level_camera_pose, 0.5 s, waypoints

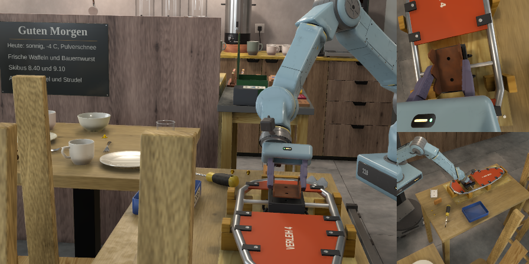R 163 356 1155, -10 72 -69, -99 -2 12, 55. Base. Camera 445, 0 21 98, 100 -2 0
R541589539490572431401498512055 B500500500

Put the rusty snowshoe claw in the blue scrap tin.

R528579548451568446417484554045 B500501500
